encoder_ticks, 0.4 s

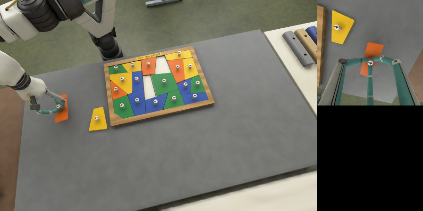R joints 97 93 -73 129 -81 102 -17, 337 -360 63, 1 0 -100, -59 -81 0, 10, tips 0 -11 200, 10 6 200, -10 6 199. Torso joints 232. Base. Camera 807 -151 700, -33 19 -92, 58 82 -4
3156,3107,1218,3512,1129,3209,1849,10,0,-11,200,10,6,200,-10,6,199,232,0,0,2048

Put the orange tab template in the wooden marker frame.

3209,2876,1176,3508,1151,3211,2086,0,0,-6,198,5,2,198,-5,3,197,232,0,0,2048
